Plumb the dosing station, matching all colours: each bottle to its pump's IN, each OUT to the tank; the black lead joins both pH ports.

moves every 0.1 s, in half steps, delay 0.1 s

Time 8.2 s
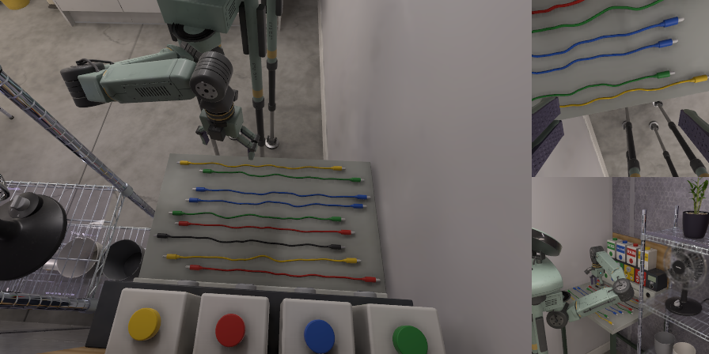C563 R471656353500600500404500527120e389623377

hold
R502500501
R507500505501502496500
R515498512504504489500e494502504
R526496517509508482500e490498509
R536492525512512477500e487496512
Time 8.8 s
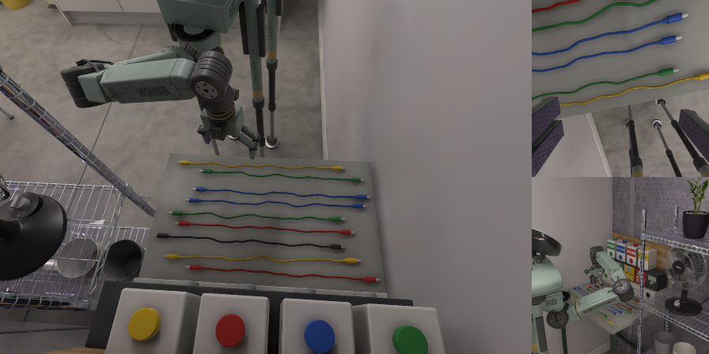C563 R474656354505600502404505529120e388623378

R546486533515514469500e486498514
R556476539520518462500e481500519
R565464544525524458500e480498521
R571450546531530454500e477500524
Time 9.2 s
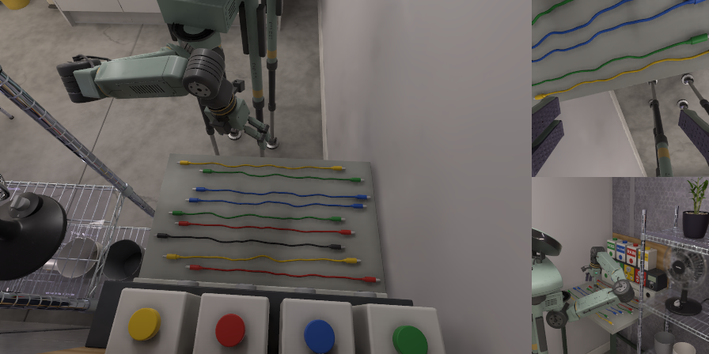C563 R483653360525596510410519539120e386623381

R575434545537534449500e473500529
R575416541543538445500e472500531
R571398533548540443500e472502532
R564380522555544441500e470502536
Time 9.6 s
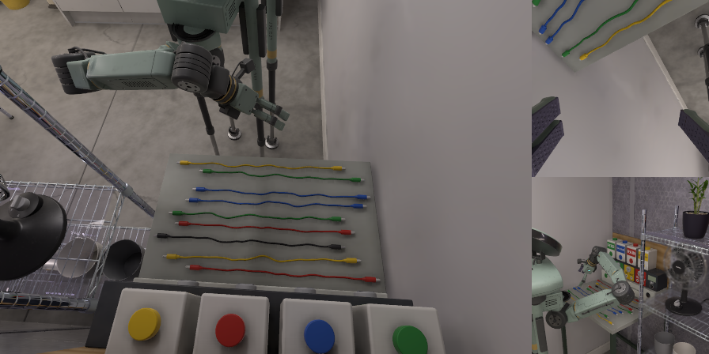C563 R498640370560577522432534566120e381622387

R553368506561546441500e470502536
R538358488565548440500e469502540
R519356469569550442500e471504541
R501360449573550443500e473506539
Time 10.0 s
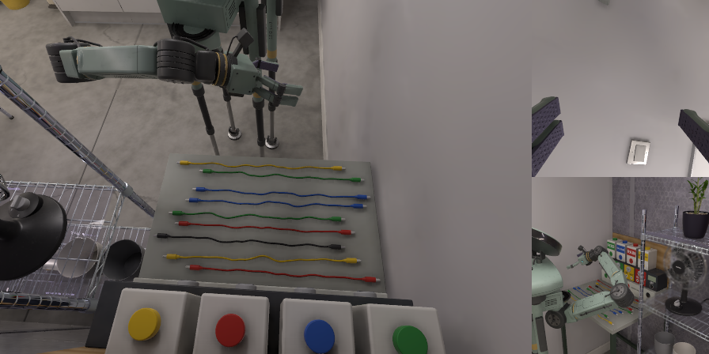C563 R510613372591535520472519594120e375620395

R483372433573548443500e476504538
R466388420572546445500e476504538
R448406412572546447500e478504539
R435426407571544449500e480504540
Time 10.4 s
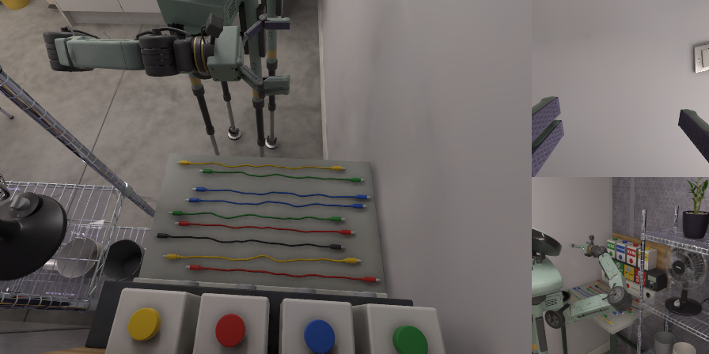C563 R506584356599489488508465593120e369620406

R427448407568542452500
R422468413562538456500
R420484421557536458500
R422498432551534463500e489502526
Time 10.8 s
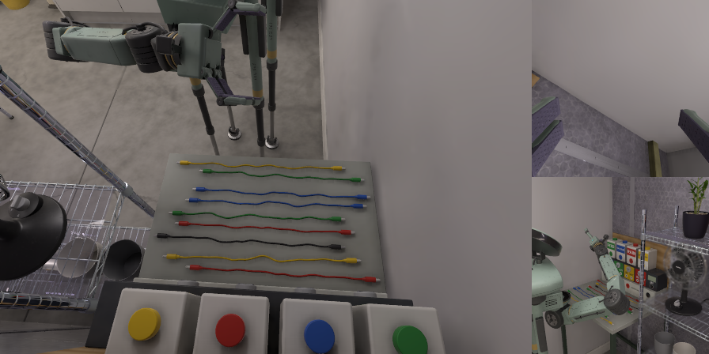C563 R490574337582473450511422562120e366619414

R429510443545530467500e490504522
R437516455539526473500e493502519
R448516467531522479500e496498518
R460514475522518485500e497496514
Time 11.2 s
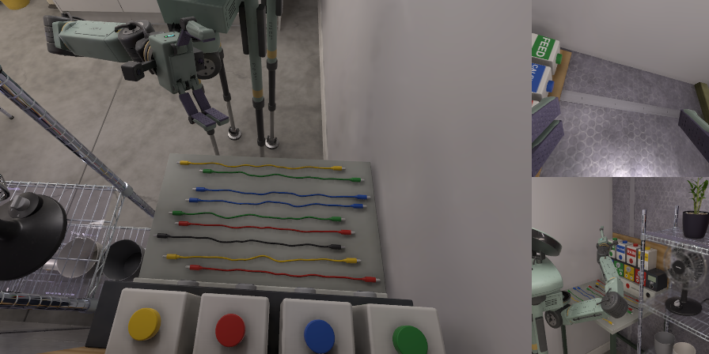C563 R477576327566475429503406535120e365620417

R472512484517512489500e499498510
R484508490
R495502496503502497500
R498500499
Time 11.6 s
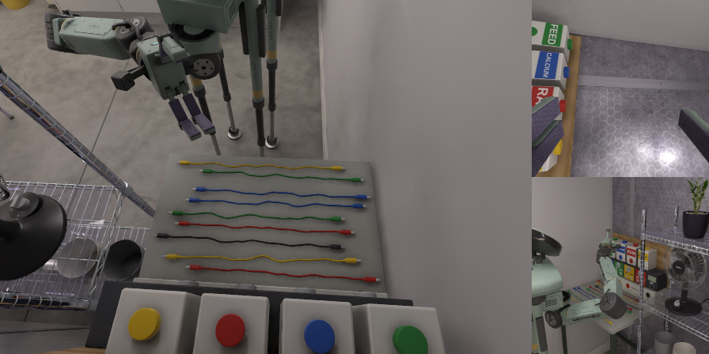C563 R470578323557480420497403523120e364620419

hold
hold
hold
B502504503
B506511509
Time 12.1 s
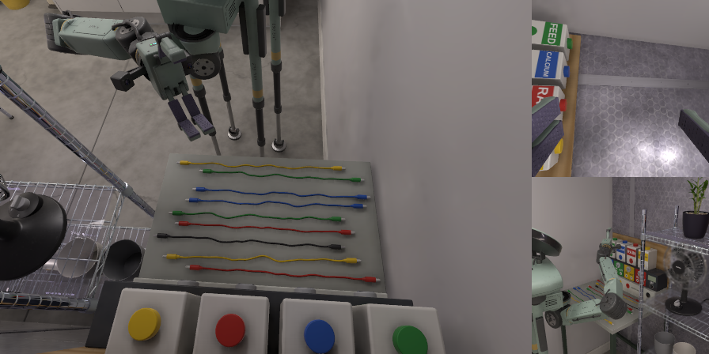C563 R470578323556479420496403522120e364620419

B510520515
B513527520
B515532523
B518536527
